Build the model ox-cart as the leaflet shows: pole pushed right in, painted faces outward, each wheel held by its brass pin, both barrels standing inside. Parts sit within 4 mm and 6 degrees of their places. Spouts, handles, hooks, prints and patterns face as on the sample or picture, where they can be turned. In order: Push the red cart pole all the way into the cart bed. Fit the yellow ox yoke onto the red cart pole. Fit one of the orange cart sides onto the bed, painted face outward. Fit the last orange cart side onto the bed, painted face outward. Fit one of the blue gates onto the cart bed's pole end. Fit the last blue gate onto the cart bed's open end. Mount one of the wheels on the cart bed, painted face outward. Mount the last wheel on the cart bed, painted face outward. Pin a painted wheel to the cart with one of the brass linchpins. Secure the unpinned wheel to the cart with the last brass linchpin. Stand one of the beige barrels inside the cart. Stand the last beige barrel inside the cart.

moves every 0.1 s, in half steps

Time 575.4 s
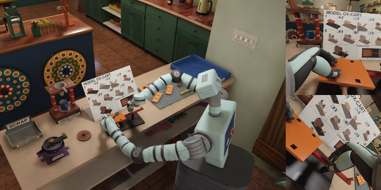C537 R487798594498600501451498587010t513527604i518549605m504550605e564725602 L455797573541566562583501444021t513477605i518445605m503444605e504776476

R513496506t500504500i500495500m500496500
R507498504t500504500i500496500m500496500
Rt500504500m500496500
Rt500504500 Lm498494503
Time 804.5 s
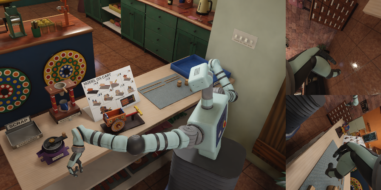C537 R621786672479596518419493442011t514522590i515556592m505537563e677782626 L427775445535592481561493579009t512476604i513445605m506463562e498726449

R566558559490516487500e499490507
R564560557490516487500e488496514
R563564556489516488500e480500520
R560568553489514488500e474504525
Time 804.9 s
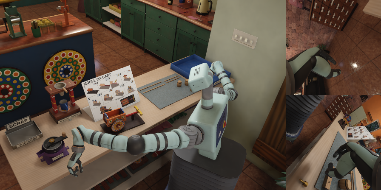C537 R637802686490599509412496453011t514522590i515556592m505537563e676780629 L427775445535592481561493579009t512476604i513445605m506463562e498726449

R552566547492512488500
R537556534493510489500
R523542519495508493500
R512526508498506496500
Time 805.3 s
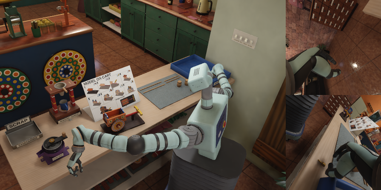C537 R645814694497600503408499460011t514522590i515556592m505537563e670781634 L427775445535592481561493579009t512476604i513445605m506463562e498726449

R504512501
hold
hold
hold
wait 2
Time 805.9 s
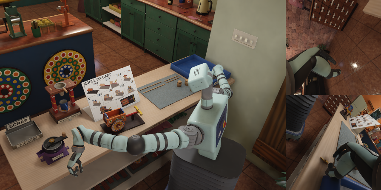C537 R645816695498600503408500461011t514522590i515556592m505537563e669782634 L427775445535592481561493579009t512476604i513445605m506463562e498726449

R503498500
hold
hold
R500506497
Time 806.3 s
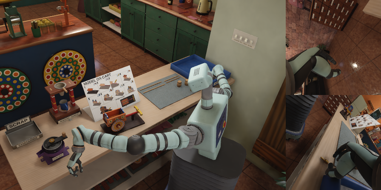C537 R646817695498600503408500461011t514522590i515556592m505537563e669782634 L427775445535592481561493579009t512476604i513445605m506463562e498726449

R500514497
R500518497502500501500
R500518497
R500518497
